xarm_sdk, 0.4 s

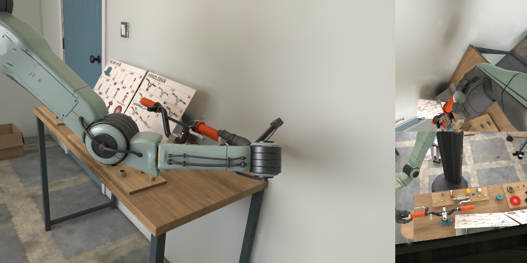R 686 87 188, -45 89 10, 53 36 -77, 31, tips 20 29 148, 30 78 150, 8 79 150, -13 52 68. Base. Camera 459 -720 498, 16 93 -33, 99 -13 11
arm.set_servo_cartesian([686.1, 87.0, 188.0, -82.2, -39.3, 21.7])
arm.set_gripper_position(226)
arm.move_thumb(19.8, 28.7, 148.4)
arm.move_index(30.3, 78.1, 150.3)
arm.move_middle(8.2, 78.6, 149.9)
arm.move_ring(-13.4, 51.5, 67.8)
base.move(0.0, 0.0, 0.0)

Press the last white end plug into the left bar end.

arm.set_servo_cartesian([689.0, 84.4, 188.6, -82.9, -39.4, 22.1])
arm.set_gripper_position(347)
arm.move_thumb(19.7, 22.7, 148.7)
arm.move_index(30.3, 89.3, 150.3)
arm.move_middle(8.2, 88.5, 150.0)
arm.move_ring(-13.3, 49.4, 76.8)
